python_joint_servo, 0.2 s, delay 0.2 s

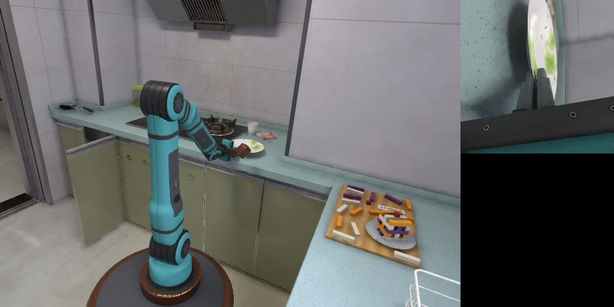R joints -5 -6 139 38 -33 62, 684 -17 419, 93 -25 -26, 25 -7 97, 3. Base. Camera -697 -561 1030, 85 36 -39, 41 -91 6
arm.servo_j([-0.093, -0.111, 2.424, 0.665, -0.571, 1.086])
arm.gripper.move(0.003)
base.move(0.000, 0.000, 0.000)

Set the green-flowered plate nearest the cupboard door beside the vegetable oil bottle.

arm.servo_j([-0.088, -0.083, 2.441, 0.614, -0.613, 1.142])
arm.gripper.move(0.000)
